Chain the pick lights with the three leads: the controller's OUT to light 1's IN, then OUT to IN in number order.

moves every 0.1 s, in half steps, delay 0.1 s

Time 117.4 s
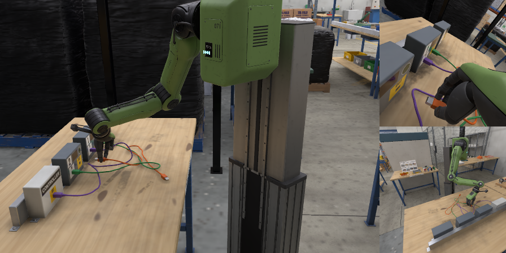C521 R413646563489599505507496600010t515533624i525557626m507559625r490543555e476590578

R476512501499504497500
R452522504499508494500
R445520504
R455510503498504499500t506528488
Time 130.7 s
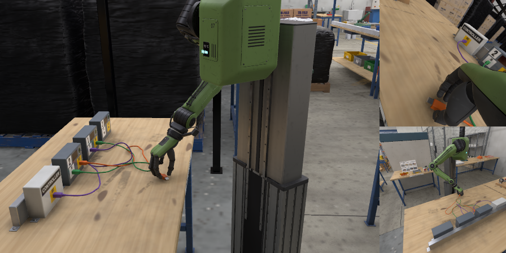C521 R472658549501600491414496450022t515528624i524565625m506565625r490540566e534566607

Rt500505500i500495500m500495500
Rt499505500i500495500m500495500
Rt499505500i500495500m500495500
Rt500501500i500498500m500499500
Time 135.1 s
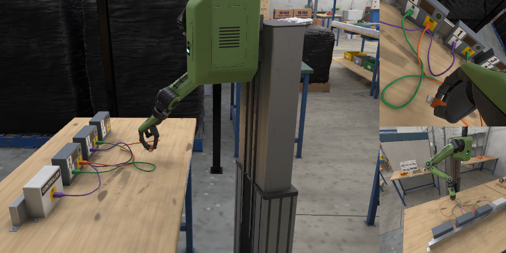C521 R456646592513599505404511528010t516534624i525558625m507559625r490543556e526559621

R440498584512556512500
R442498582510556514500
R444498582510556516500
R446496583510556516500
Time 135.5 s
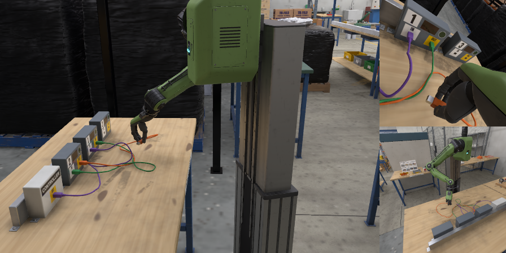C521 R443646609507599509424500565010t516534624i525558625m507559625r490543556e518564620

R448494583509556518500
R453492580507554517500
R455492578507554517500
R457490578507554519500
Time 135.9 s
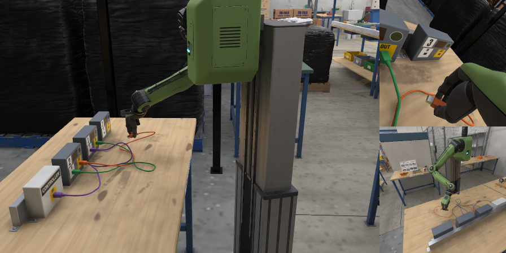C521 R432646627499599513457488590010t516534624i525558625m507559625r490543556e509571616

R458490574505552521500
R454500559499546518500
R453510541496536514500
R471510520497520508500
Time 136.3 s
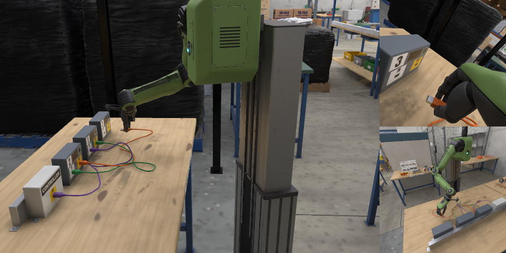C521 R422645642492598517496483598010t516534624i525558625m507559625r490543556e497577611

R491502505499506504500
hold
hold
hold
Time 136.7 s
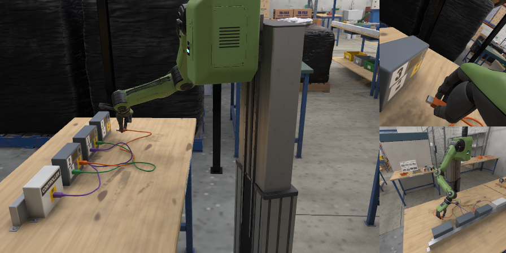C521 R418647644489598516506485599010t516534624i525558625m507559625r490543556e492579608

hold
R473512504495502495500
R450520506489502492500
R445518501489502494500
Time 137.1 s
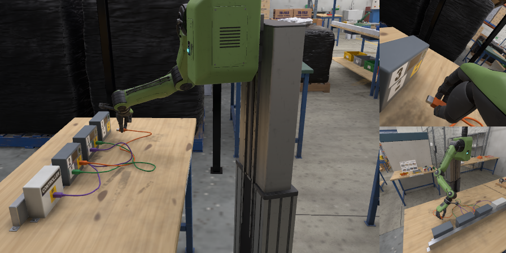C521 R416648645491598514506486599010t516534624i525558625m507559625r490543556e490580607

R455508501492500497500
R475502502496500499500
hold
hold
